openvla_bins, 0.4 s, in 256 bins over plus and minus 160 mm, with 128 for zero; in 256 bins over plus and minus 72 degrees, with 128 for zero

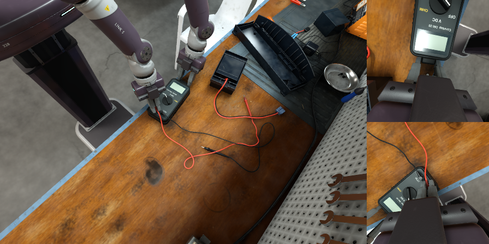R -102 -53 706, 10 64 76, -87 43 -24, 8. L 6 -168 801, -24 63 74, -84 -52 16, 36. Camera 693, 6 -39 -92

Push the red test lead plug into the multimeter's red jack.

128 128 127 128 128 128 1 128 128 128 128 128 128 1
